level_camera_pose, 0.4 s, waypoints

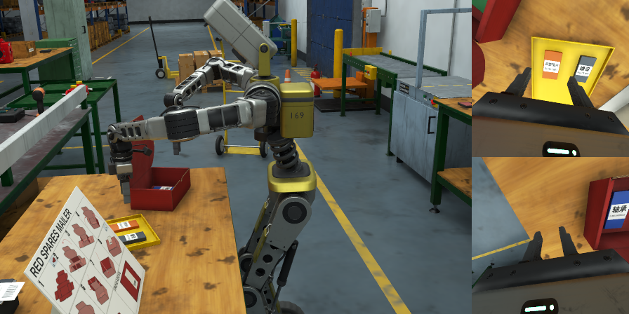R -262 598 1954, 0 100 0, -6 0 -100, 34. L -376 599 1485, -2 100 0, 32 1 -95, 72. Base. Camera 1514, -1 31 95, 100 3 0
R434650739500600500494500400034 L406650621498600500532501405072 B500500500

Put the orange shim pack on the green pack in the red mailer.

L403664619500600500539500408072
